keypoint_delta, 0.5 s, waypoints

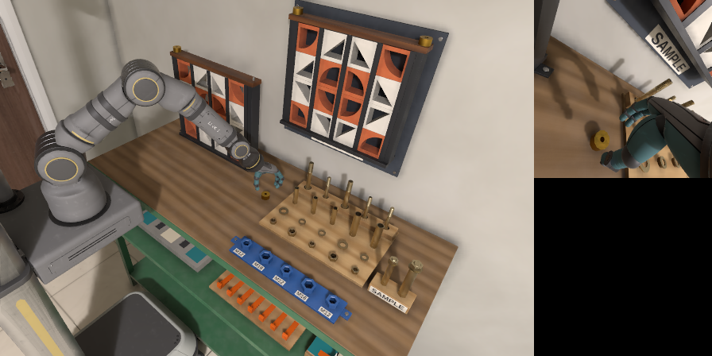R 33 754 890, 0 100 0, 94 0 35, 54, tips 12 6 104, 18 73 105, 3 72 105. Base. Camera 1599, 3 63 78, 100 -4 0

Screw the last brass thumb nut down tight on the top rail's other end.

R498499501497501498505500501t500500500i500500500 B500502500
